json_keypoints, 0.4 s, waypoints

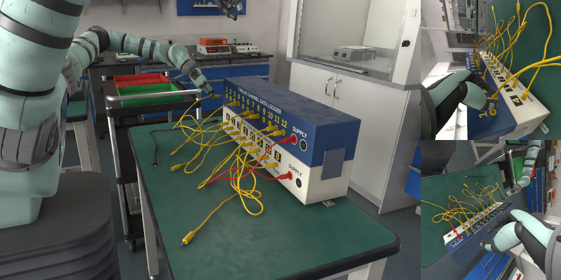R 504 -97 452, 45 -38 -80, 0 90 -43, 9, tips 13 24 104, 13 54 105, 5 37 63. L 600 312 160, 64 -5 -77, 1 100 -5, 2, tips 7 -28 105, 14 -47 106, 5 -38 53. Base. Camera 218 -733 458, 31 87 -39, 94 -34 -1
{"right": {"points": [449.1, -51.4, 548.4, 503.7, -110.4, 458.1, 503.6, -84.6, 445.7], "thumb": [12.8, 24.2, 104.2], "index": [13.2, 54.2, 105.3], "middle": [5.0, 36.6, 62.7]}, "left": {"points": [522.6, 317.3, 251.6, 599.8, 322.9, 159.2, 599.6, 300.9, 160.4], "thumb": [7.3, -27.7, 104.9], "index": [13.8, -47.0, 105.9], "middle": [5.4, -37.6, 52.9]}, "base": [0.0, 0.0, 0.000]}

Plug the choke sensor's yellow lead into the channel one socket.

{"right": {"points": [449.1, -51.5, 548.3, 503.7, -110.5, 458.1, 503.7, -84.6, 445.7], "thumb": [13.2, 24.2, 104.2], "index": [12.4, 55.2, 105.4], "middle": [4.9, 36.6, 62.8]}, "left": {"points": [538.8, 309.1, 251.2, 612.4, 320.8, 156.6, 614.3, 300.9, 157.7], "thumb": [11.6, -38.3, 101.6], "index": [15.3, -37.7, 102.3], "middle": [5.3, -37.6, 53.1]}, "base": [-0.1, 0.1, 0.000]}
